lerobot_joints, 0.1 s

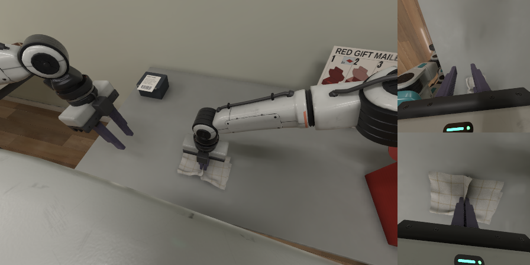R joints 90 -8 -122 84 93 -58 88, 372 78 14, 0 1 -100, 6 -100 -1, 2. L joints 110 88 -116 130 94 -78 -46, 319 321 163, 1 -18 -98, 100 6 0, 40. Torso joints 396. Base. Head 18 55. Camera 138 22 574, 55 18 -82, 31 -95 0
{"right_j1.pos": 89.8, "right_j2.pos": -8.2, "right_j3.pos": -121.9, "right_j4.pos": 83.6, "right_j5.pos": 93.4, "right_j6.pos": -57.8, "right_j7.pos": 87.6, "right_grip.pos": 2, "left_j1.pos": 110.2, "left_j2.pos": 88.2, "left_j3.pos": -115.6, "left_j4.pos": 129.9, "left_j5.pos": 94.3, "left_j6.pos": -78.2, "left_j7.pos": -46.1, "left_grip.pos": 31, "t1.pos": 396.1, "forward.pos": 0.0, "left.pos": 0.0, "turn_left.pos": 0.0, "pan.pos": 18.0, "tilt.pos": 55.0}

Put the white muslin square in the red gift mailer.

{"right_j1.pos": 89.9, "right_j2.pos": -8.1, "right_j3.pos": -121.8, "right_j4.pos": 83.7, "right_j5.pos": 93.5, "right_j6.pos": -58.0, "right_j7.pos": 87.6, "right_grip.pos": 1, "left_j1.pos": 110.3, "left_j2.pos": 88.2, "left_j3.pos": -115.6, "left_j4.pos": 129.9, "left_j5.pos": 94.3, "left_j6.pos": -78.3, "left_j7.pos": -46.1, "left_grip.pos": 31, "t1.pos": 396.0, "forward.pos": -0.1, "left.pos": 0.0, "turn_left.pos": 0.0, "pan.pos": 18.0, "tilt.pos": 55.0}
